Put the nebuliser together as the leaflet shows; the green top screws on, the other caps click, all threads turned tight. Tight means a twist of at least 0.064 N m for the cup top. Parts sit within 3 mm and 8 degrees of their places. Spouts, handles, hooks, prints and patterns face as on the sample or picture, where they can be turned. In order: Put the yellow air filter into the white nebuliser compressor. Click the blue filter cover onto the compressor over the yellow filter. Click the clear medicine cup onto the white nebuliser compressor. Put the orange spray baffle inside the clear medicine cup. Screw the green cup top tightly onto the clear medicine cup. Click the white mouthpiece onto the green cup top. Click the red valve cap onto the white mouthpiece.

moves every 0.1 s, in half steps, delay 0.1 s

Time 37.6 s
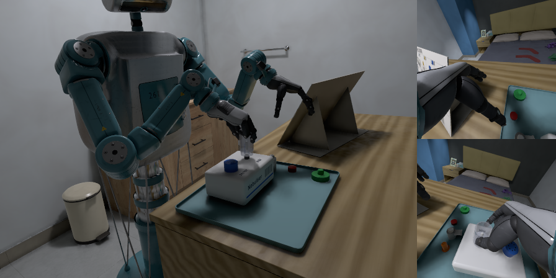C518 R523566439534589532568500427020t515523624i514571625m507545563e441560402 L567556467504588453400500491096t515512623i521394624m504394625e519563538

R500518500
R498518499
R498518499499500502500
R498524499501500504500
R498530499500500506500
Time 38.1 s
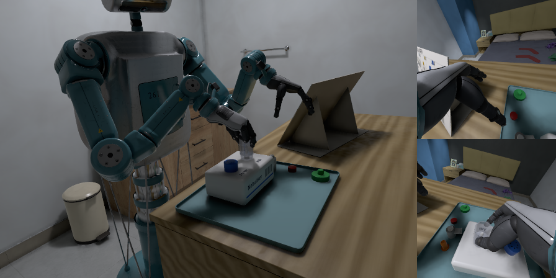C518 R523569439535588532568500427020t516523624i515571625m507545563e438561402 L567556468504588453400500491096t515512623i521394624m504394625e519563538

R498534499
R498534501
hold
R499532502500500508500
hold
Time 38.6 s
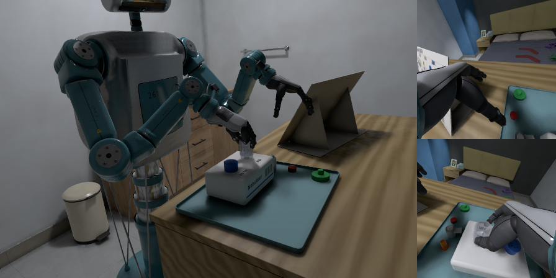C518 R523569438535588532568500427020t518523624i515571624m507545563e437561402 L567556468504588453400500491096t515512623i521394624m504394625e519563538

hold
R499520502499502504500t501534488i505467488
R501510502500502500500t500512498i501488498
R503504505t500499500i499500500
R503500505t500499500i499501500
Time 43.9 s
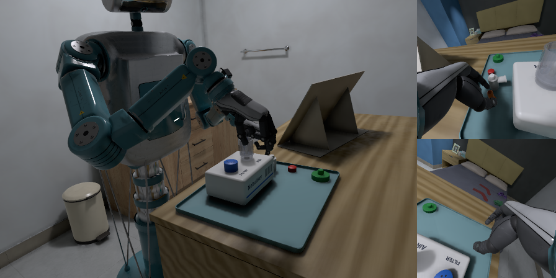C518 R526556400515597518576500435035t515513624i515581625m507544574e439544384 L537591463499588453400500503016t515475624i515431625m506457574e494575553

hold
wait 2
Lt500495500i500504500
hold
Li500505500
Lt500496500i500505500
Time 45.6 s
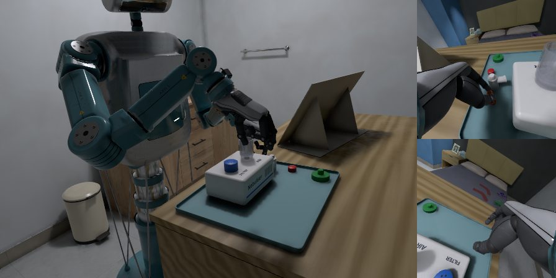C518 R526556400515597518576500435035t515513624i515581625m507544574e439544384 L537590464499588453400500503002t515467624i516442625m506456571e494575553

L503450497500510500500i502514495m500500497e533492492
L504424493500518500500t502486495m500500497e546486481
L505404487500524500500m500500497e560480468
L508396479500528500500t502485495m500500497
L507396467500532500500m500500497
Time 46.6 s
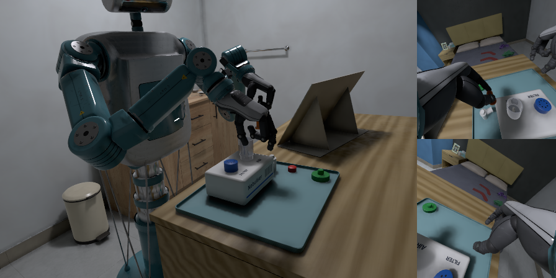C518 R526556400515597518576500435035t515513624i515581625m507544574e439544384 L535549447481588457408500540002t515467624i516443625m507455563e521561530

L440520462e508488484
L461532482e495504503
L485528494
L496514499500502500500
L498504499
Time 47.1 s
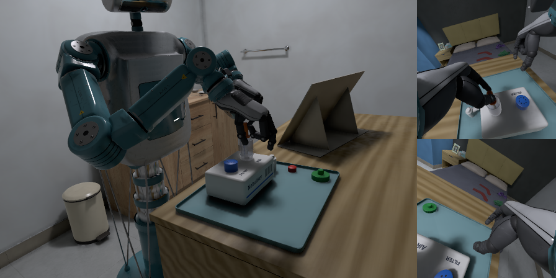C518 R526556400515597518576500435035t515513624i515581625m507544574e439544384 L524554440481588457409500541002t515467624i516443625m507455563e523558526

hold
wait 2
L502508501
L502518499
L502524499
L500522500
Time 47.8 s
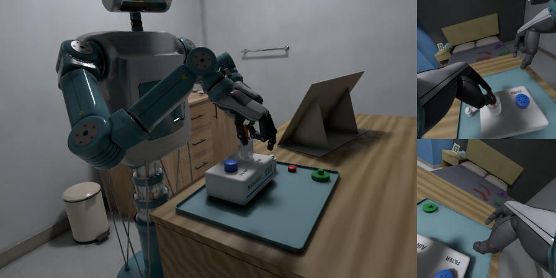C518 R526556400515597518576500435035t515513624i515581625m507544574e439544384 L524556439481588458409500542002t515467624i516443625m507455563e523559528

L499522502
L500522500
L500522500
L500518500
L500512500
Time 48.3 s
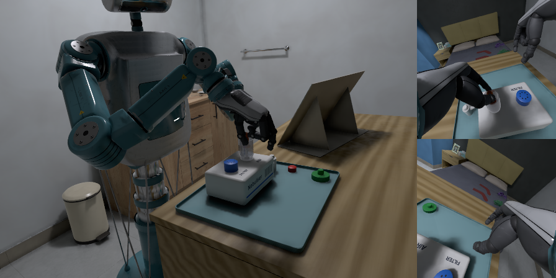C518 R526556400515597518576500435035t515513624i515581625m507544574e439544384 L524562439481588458409500542002t515467624i516443625m507455563e521561531

hold
hold
hold
L500498500t501493498i501507498
L500496500t500501500i500501500
L500492500i500499500
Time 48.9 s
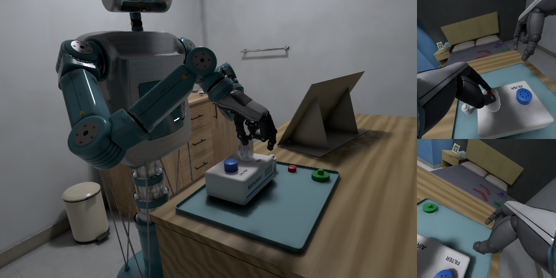C518 R526556400515597518576500435035t515513624i515581625m507544574e439544384 L524563439481588458409500542003t515467624i516442625m507455563e520561531

L500490500t500501500i500499500
Lt500501500i500498500
Lt500502500i499497500
Lt500506500i499493499m500501504
Lt500504500
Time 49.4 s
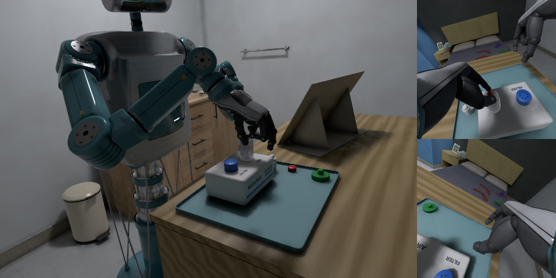C518 R526556400515597518576500435035t515513624i515581625m507544574e439544384 L524562439481588458409500542008t515470624i515439626m507455563e521561531

Lt500502500i500496500m500501508
Lm500500505
R501500498 L500498500t500503500i500497500m500499504
R505500483498498501500 L506486502t500509500i500491500m500500502
R509500465495496505500 L518474503502504499500t500514500i500486500m500500502
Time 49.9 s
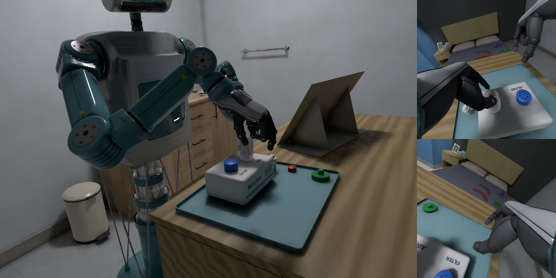C518 R526556400515597518576500435035t515513624i515581625m507544574e439544384 L524562440481588458409500542015t515474624i515432625m507456571e521561531

R514498448490494508500 L546472498507514496500t500516500i500484500m500500502
R516498440487494509500 L574480493512522493500m500500502
R514500448490494508500 L587494492515528491500
R510500461495496505500 L587506492517530490500
R505500481 L583516491516532488500
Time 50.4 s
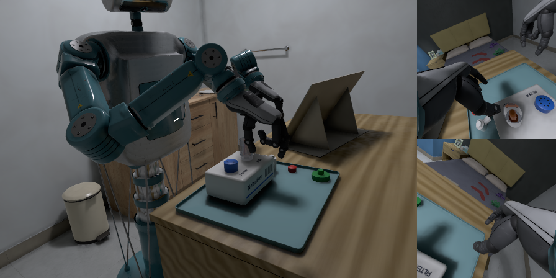C518 R529556386508599511579501439035t515513624i515581625m507544574e440539382 L540558439479593470418500557040t515491624i515415625m507456574e529553530

R502500494498500499500 L577524489514532487500
L572532492514532487500
L568536491512532485500
L566542492513532483500
L564548492511532482500
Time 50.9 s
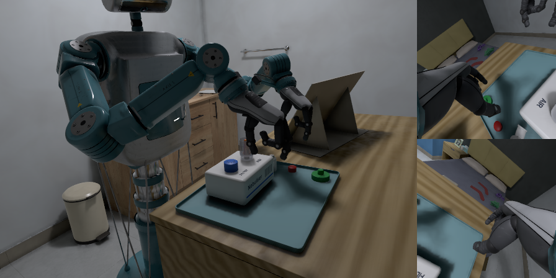C518 R529556385508599510579500439035t515513624i515581625m507544574e441538381 L560565437485598488438500578041t515492624i515415625m507456574e536544529

L562556491511532482500
L560564493509530482500
L551568493506526483500
L543566495505522487500
L526552496503514490500
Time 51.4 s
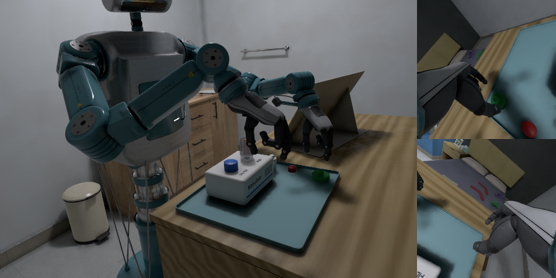C518 R529556385508599510579500439035t515513624i515581625m507544574e441538381 L576582435498600499461500592041t515492624i515415625m507456574e537540523

L513534499
L502518501
hold
hold
hold
L500518500
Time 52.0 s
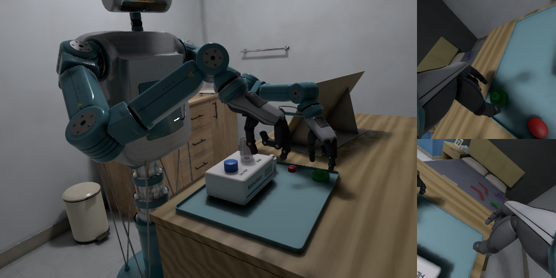C518 R529556385508599510579500439035t515513624i515581625m507544574e441538381 L579588435501600500465500594041t515492624i515415625m507456574e536541520

L500534500
L500540500
L500534500
L500526500
L500520500
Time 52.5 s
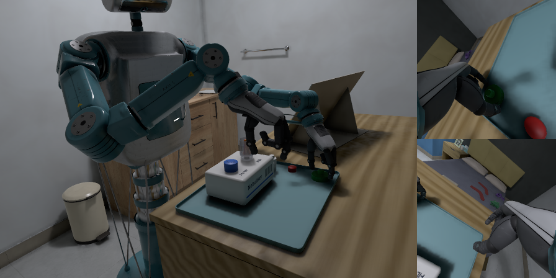C518 R529556385508599510579500439035t515513624i515581625m507544574e441538381 L579595435501600500465500594041t515492624i515415625m507456574e534543519

hold
L500504500
hold
hold
Lt500493500i500506500
hold
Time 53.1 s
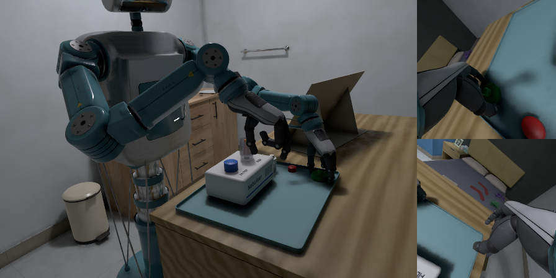C518 R529556385508599510579500439035t515513624i515581625m507544574e441538381 L579598435501600500465500594041t515492624i515415625m507456574e533543518

hold
Lt501496500i500505500
Li500505500
Lt500497500i500505500
Lt500496500i500505500
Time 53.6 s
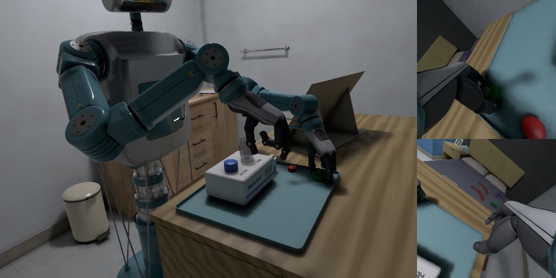C518 R529556385508599510579500439035t515513624i515581625m507544574e441538381 L579598435501600500465500594030t515485624i515422625m507456574e533543518

Lt501486498i502514498m500500498
Lt502476495i503523495m500500497
Lt502474494i503524494m500500497
L497492503500498500500t502472494i503527493m500500497
L490476506500494500500m500500497
L480456511500486500500i502527493m500500497
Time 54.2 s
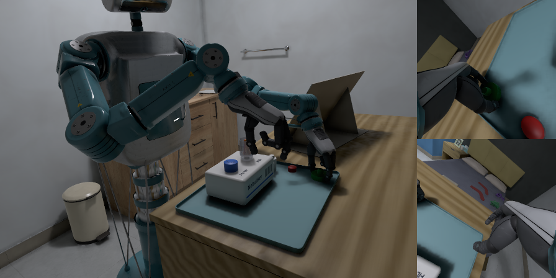C518 R529556385508599510579500439035t515513624i515581625m507544574e441538381 L578596436501600500464500593027t515483624i516424625m507456570e533544519

L466440518500476500500m500500497e511504544
L455434521499470502500e509506544
L451436522499466502500m500500497
L450440518499464502500
L448442515502464501500
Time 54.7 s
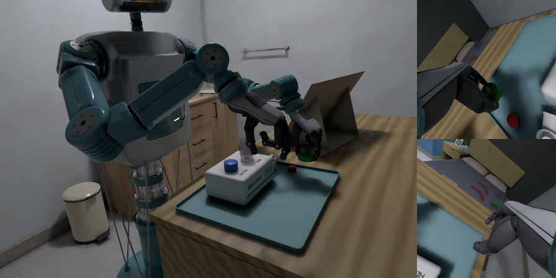C518 R529556385508599510579500439035t515513624i515581625m507544574e441538381 L567579441501600499439501580027t515483624i514424625m507456565e535546530

L447448513502464501500m500499498
L446450509500464500500
L443452506499464502500
L441454505501464502500
L439458503502464501500
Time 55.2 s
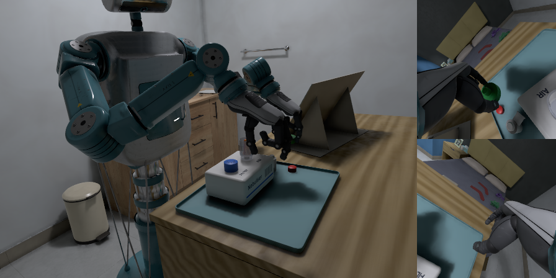C518 R529556385508599510579500439035t515513624i515581625m507544574e441538381 L552566444500600499417500555028t515483624i514424625m507455563e533548525

L434460499502464501500e494484453
L431464494500466500500e502470451
L431470488500472500500e532426457
L433480487501472502500e552380460
L434492485501472502500e537372452
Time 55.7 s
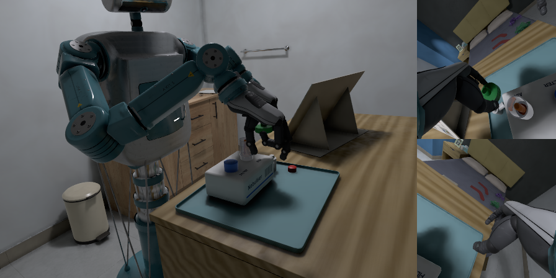C518 R529556385508599510579500439035t515513624i515581625m507544574e441539381 L536558442501600499405501532028t515483624i514424625m507455563e534540515

L434506483501474502500t501473493e509398442
L450518485501482502500e497438456
Re499494496 L475522491e495470478
L493516496e500488494
hold
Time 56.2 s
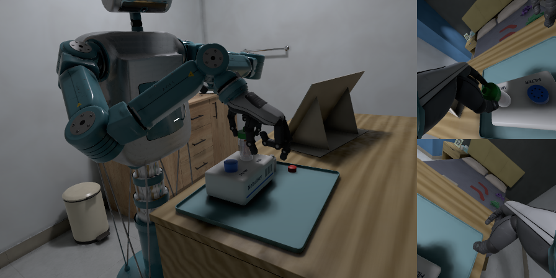C518 R529556385508599510579500439035t515513624i515581625m507544574e441538381 L524561439500600500401500516028t515483624i514424625m507455563e538518505

hold
hold
hold
L500504500
L500508500e502492501
L500510500e502486501
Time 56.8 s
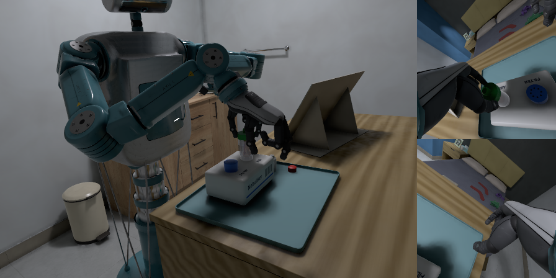C518 R529556385508599510579500439035t515513624i515581625m507544574e440538381 L524562439500600500401500516028t515483624i514424625m507455563e538517505

L500510500e502488501
hold
hold
hold
hold
L500504500e502494501
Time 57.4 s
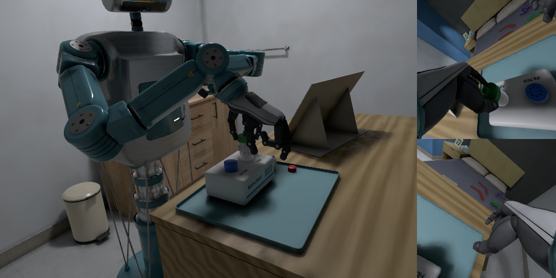C518 R529556385508599510579500439035t515513624i515581625m507544574e440538381 L524564439500600500401500516028t515483624i514424625m507455563e538516505

L500508500e501492498
L500508500e501488498
L500506500500504500500e504486501
L500504500500524500500e514484518
L502504501500550500500
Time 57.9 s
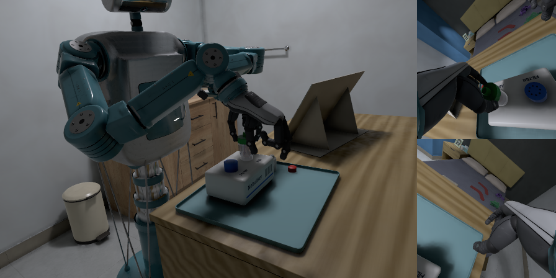C518 R529556385508599510579500439035t515513624i515581625m507544574e440538381 L524565439500600500402500519028t515483624i514424625m507455563e539513504

L502504501500578500500t500474494i504527493
L500504500500600500500
L502504501500610500500
L502504501500610500500
R501500498 L502502501500604500500
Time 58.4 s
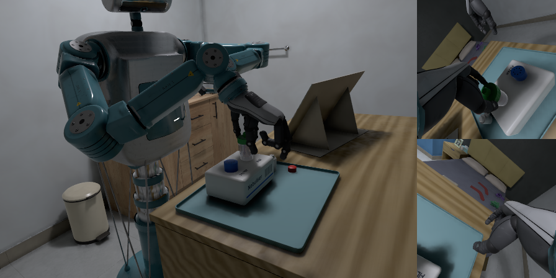C518 R529556385508599510579500439035t515513624i515581625m507544574e440538381 L524565439500600500454500589028t513483624i515424625m507455563e548509525

L502504501502600501500t502473493
L502504501501592502500
L502502501499584502500
L502502499498580499500
L502502499500582500500
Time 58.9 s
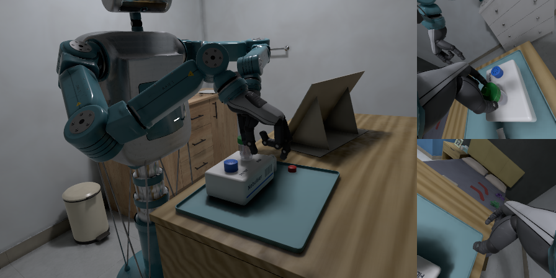C518 R529556385508599510579500439035t515513624i515581625m507544574e440538381 L524565439500600501526499597028t513483624i515424625m507455563e549506531

L502502499500586500500e491520463
L502502499499592502500
L501502498500602500500t503473494
L501502498500608500500
L501502496500612500500e454500393
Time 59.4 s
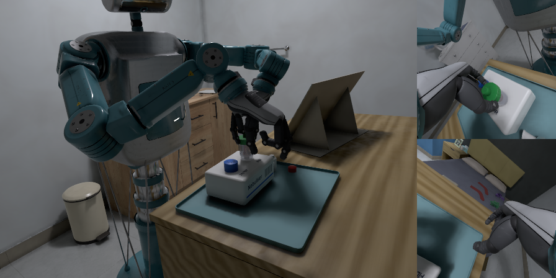C518 R529556385508599510579500439035t515513624i515581625m507544574e440538381 L524565439501600500589499546028t515483624i515424625m507455563e546512520

L501500498500602500500
L499500498500578500500
L501500498502556501500
L501500498501542498500
L499500498501528498500
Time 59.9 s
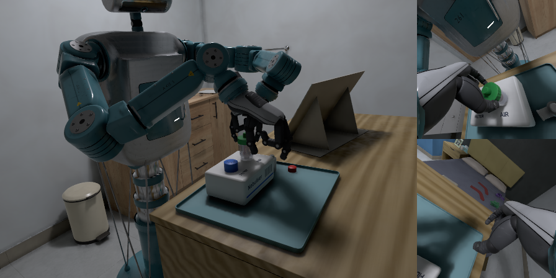C518 R529556385508599510579500439035t515513624i515581625m507544574e440538381 L524565439500600500596500473028t516483624i515424625m507455563e534512496

hold
L501500498500504500500
hold
Lt500473493
Lt499485497i501515497
Lt500499500i500501500
Lt500501500i500499500
Lt500502500i500499500
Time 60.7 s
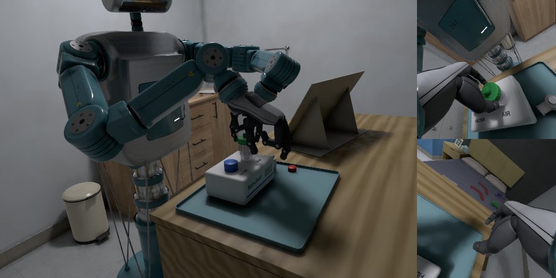C518 R529556385508599510579500439035t515513624i515581625m507544574e440538381 L524565439500600500594500467030t516484624i515422625m507455563e533511495

L498500499t500502500i500499500
Lt500502500i500498500
L500500500t499508500i500493500m500501504
Lt499506500i500494500m500500506
Lt499504500i500497500m500500506
Lm500500506
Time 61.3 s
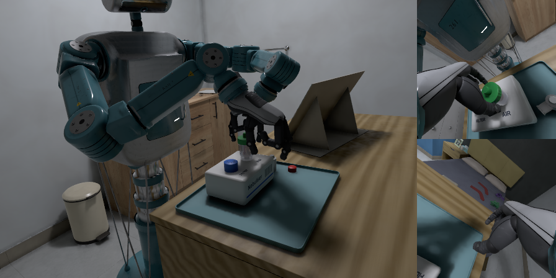C518 R529556385508599510579500439035t515513624i515581625m507544574e440538381 L524565439500600500594500467040t515491624i515415625m507456568e533511495

L500500500500490500500m500501505
L500500500500466500500t500499500
L502500501500438500500m499500502e541502558
L502502501500414500500
L502500501500398500500m500500501
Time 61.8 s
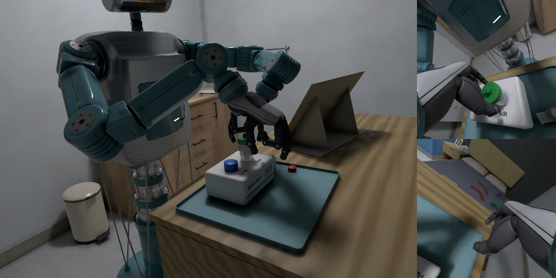C518 R529556385508599510579500439035t515513624i515581625m507544574e440538381 L524565439501600500600499498040t515491624i515416625m506456574e537512501

L499500502498390499500e549496606
L500500500498392501500
L500500500498400501500e527468579
L500500500498408499500e517446552
L499498502499418502500
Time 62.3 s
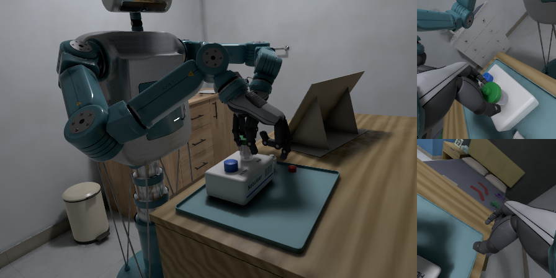C518 R529556385508599510579500439035t515513624i515581625m507544574e440538381 L524565439501600500560499580039t515491624i515416625m506457574e548509525

L498498501499424502500e504442518
L500500500499428502500
L498500499499426502500
L500500500499424502500
L501500498498418499500e496510476
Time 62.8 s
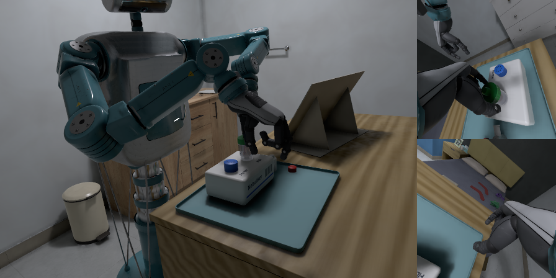C518 R529556385508599510579500439035t515513624i515581625m507544574e440538381 L524565439500600501496499600039t515491624i515416625m506457574e549497529

L502500499498406499500
L501498498498396499500
L501498498500390500500e474514419
L500500500500394500500
L500500500501416498500
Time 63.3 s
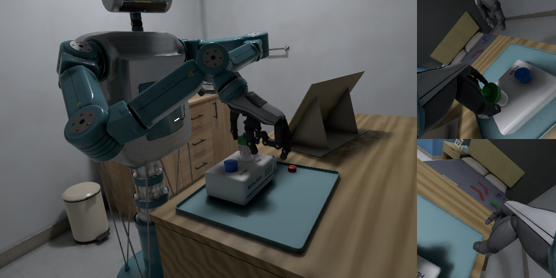C518 R529556385508599510579500439035t515513624i515581625m507544574e440538381 L524565439500600500420500560039t515491624i515416625m506457574e545501516

L500502500501442498500
L500502500502458501500
L498500501502470501500e486502476
L498500499500484500500
L500500500
